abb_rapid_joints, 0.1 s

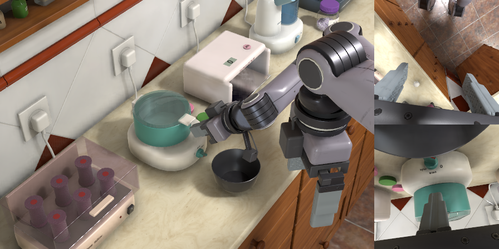R joints 1 83 -13 127 -153 82 -90, 417 -496 96, 53 -55 -64, 71 70 -1, 0. L joints 151 2 -111 72 -28 98 -118, 342 0 411, 0 0 -100, 0 100 0, 94. Torso joints 383. Camera 577 515 1003, -10 -75 -66, -99 15 -2
T_ROB_R: MoveAbsJ [0.9,83.1,-13.3,127.2,-153.3,82.3,-89.8], vmax, fine, tool0;
T_ROB_R: g_MoveTo 0.0;
T_ROB_L: MoveAbsJ [151.2,2.4,-111.0,71.7,-27.8,98.1,-118.1], vmax, fine, tool0;
T_ROB_L: g_MoveTo 94.0;
Set_torso [382.7];

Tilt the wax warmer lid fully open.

T_ROB_R: MoveAbsJ [1.8,82.9,-13.3,125.7,-152.9,81.3,-91.2], vmax, fine, tool0;
T_ROB_L: MoveAbsJ [151.2,2.5,-111.0,71.8,-27.8,98.1,-118.1], vmax, fine, tool0;
